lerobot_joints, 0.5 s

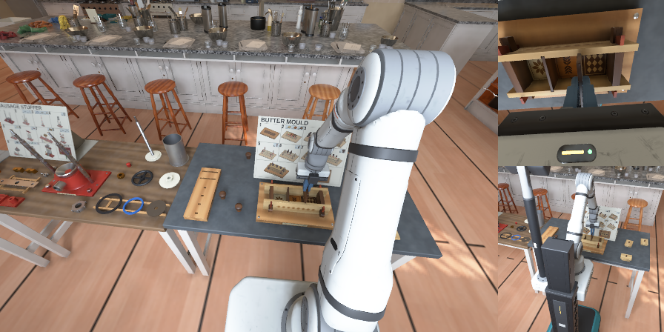R joints 4 28 119 0 35 -3, 507 -33 928, -3 0 -100, -2 -100 0, 5. Torso joints 531. Base. Camera 4 157 1563, 69 6 -72, 8 -100 0
{"j1.pos": 4.2, "j2.pos": 27.6, "j3.pos": 118.8, "j4.pos": -0.4, "j5.pos": 35.1, "j6.pos": -2.7, "grip.pos": 5, "t1.pos": 531.2, "forward.pos": 0.0, "left.pos": 0.0, "turn_left.pos": 0.0}

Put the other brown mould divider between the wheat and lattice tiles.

{"j1.pos": 4.2, "j2.pos": 28.2, "j3.pos": 120.6, "j4.pos": 0.0, "j5.pos": 31.3, "j6.pos": -3.1, "grip.pos": 0, "t1.pos": 531.2, "forward.pos": -0.2, "left.pos": 0.0, "turn_left.pos": 0.0}
